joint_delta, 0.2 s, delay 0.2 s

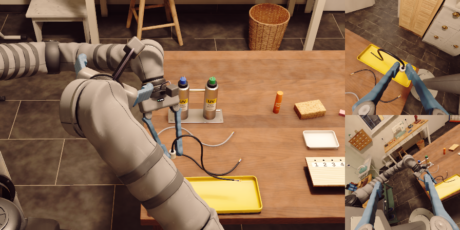R joints 76 39 -19 143 -120 108 28, 345 -61 492, 42 76 -50, 70 -62 -36, 124. L joints 56 28 -56 102 -118 89 -62, 490 -36 163, -8 -68 -73, -99 12 0, 16. Camera 108 -701 1059, 35 62 -70, 87 -49 1

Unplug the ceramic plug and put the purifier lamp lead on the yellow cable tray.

L485501493493497485489484
